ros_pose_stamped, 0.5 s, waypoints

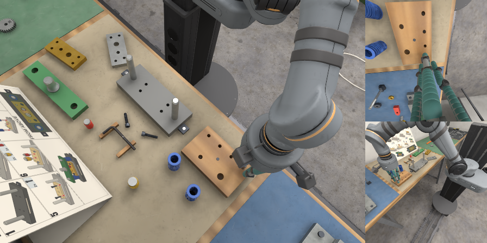R 432 -408 939, 0 1 -100, -62 78 1, 28. Base. Camera 408 -648 1564, -24 31 -92, 71 70 5
pose: {position: {x: 0.4325, y: -0.4085, z: 0.9391}, orientation: {x: -0.329, y: 0.944, z: 0.004, w: 0.000}}
gripper: {position: 0.0279}
base: {forward: 0.0000, left: 0.0000, turn_left: 0.000}

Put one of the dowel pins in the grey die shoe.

pose: {position: {x: 0.4316, y: -0.4089, z: 0.9217}, orientation: {x: -0.330, y: 0.944, z: 0.003, w: 0.000}}
